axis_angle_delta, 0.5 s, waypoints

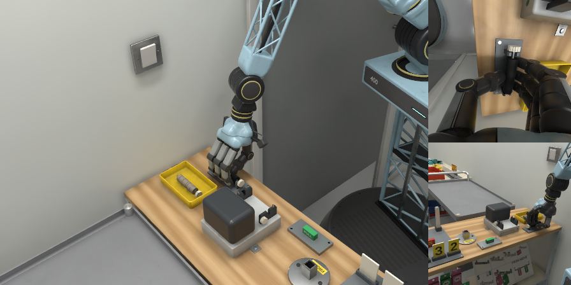R 681 -12 25, 21 7 -97, 93 29 22, 15, tips 0 0 168, 30 39 179, 0 39 179, -30 38 179. Camera 1084 1014 975, -26 -75 -61, -93 37 -7

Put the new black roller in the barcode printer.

position: 0.1 0.4 3.3; rotation: 0.12 -0.95 0.28 0.1; gripper: 0.0; thumb: 0.0 0.8 -0.5; index: 0.0 -0.6 -0.1; middle: 0.0 -0.6 -0.1; ring: 0.0 -0.6 -0.1
